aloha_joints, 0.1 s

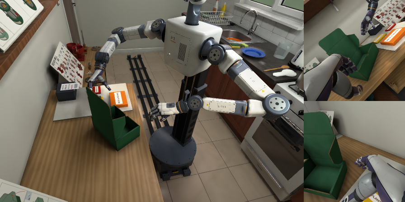R joints 47 64 -61 109 68 -34 57, 552 -192 1001, -1 64 -76, 100 -1 -2, 96, tips 15 -13 123, 21 106 124, 4 106 125, -13 107 122, -28 102 104. L joints 13 74 -44 137 26 -25 34, 410 160 986, 30 -28 -91, -66 63 -41, 42, tips 15 -18 124, 21 -75 125, 4 -76 125, -13 -76 122, -28 -77 110. Torso joints 780. Base. Camera 886 635 1654, -52 -57 -64, -77 64 5
[0.223, 1.284, -0.773, 2.385, 0.456, -0.431, 0.602, 0.44, 0.015, -0.018, 0.124, 0.021, -0.075, 0.125, 0.004, -0.076, 0.125, -0.013, -0.076, 0.122, -0.028, -0.077, 0.110, 0.815, 1.121, -1.066, 1.910, 1.195, -0.592, 0.995, 1.00, 0.015, -0.013, 0.123, 0.021, 0.106, 0.124, 0.004, 0.106, 0.125, -0.013, 0.107, 0.122, -0.028, 0.102, 0.104, 0.780, 0.000, 0.000, 0.000]

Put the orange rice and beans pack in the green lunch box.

[0.228, 1.281, -0.776, 2.382, 0.460, -0.435, 0.598, 0.44, 0.015, -0.019, 0.125, 0.021, -0.075, 0.125, 0.004, -0.076, 0.125, -0.013, -0.075, 0.122, -0.027, -0.078, 0.110, 0.790, 1.140, -1.068, 2.031, 0.929, -0.756, 1.228, 1.00, 0.015, -0.014, 0.122, 0.021, 0.106, 0.123, 0.004, 0.106, 0.125, -0.013, 0.106, 0.122, -0.028, 0.104, 0.102, 0.780, 0.000, 0.000, 0.000]
